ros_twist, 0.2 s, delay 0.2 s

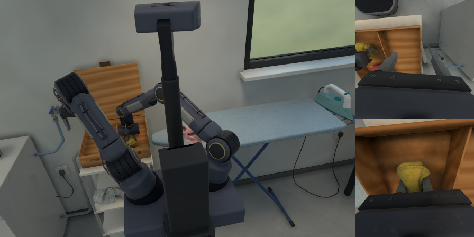R 465 195 882, 0 0 -100, -1 100 0, 28. L 433 439 1063, 0 0 -100, 17 99 0, 85. Base. Camera -713 85 1745, 84 -12 -53, -18 -98 -7

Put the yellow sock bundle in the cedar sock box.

right_twist: {linear: {x: 0.003, y: -0.001, z: -0.001}, angular: {x: 0.00, y: 0.00, z: 0.00}}
right_gripper: {position: 0.027}
left_twist: {linear: {x: 0.000, y: 0.000, z: 0.000}, angular: {x: 0.00, y: 0.00, z: 0.00}}
left_gripper: {position: 0.085}
cmd_vel: {linear: {x: 0.000, y: 0.000}, angular: {z: 0.00}}
